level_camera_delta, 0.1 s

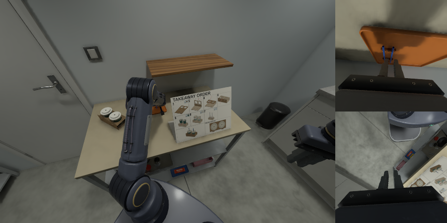R 393 346 137, 0 100 0, -87 0 49, 14. L -92 604 705, -21 71 68, -96 0 -29, 14. Base. Camera 664, 0 70 71, 100 0 0

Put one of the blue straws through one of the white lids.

R500500501 L493521519 B500500500
